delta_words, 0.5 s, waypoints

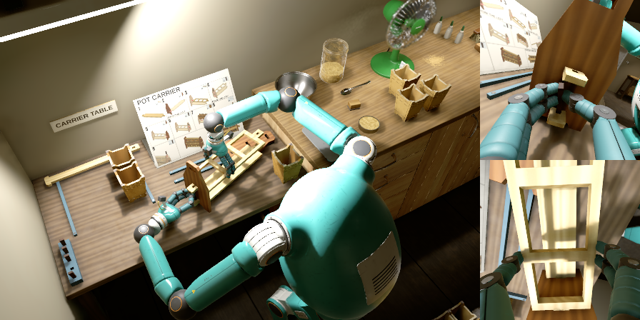R -110 1318 1128, 2 100 3, 75 0 -66, 106, tips 0 -64 145, 12 59 147, -12 59 147. L -218 1361 1025, 62 6 78, 76 -26 -59, 1, tips 0 10 144, 12 -8 146, -12 -8 147. Base. Camera 1443, -2 75 66, 100 2 0

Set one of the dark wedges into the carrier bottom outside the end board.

R up 1 tipaway 0 close 15t500536499i500469500m500469500 L right 3 down 6 away 4 tipaway 0 close 1t500472482i500521488m500525486 B500500500
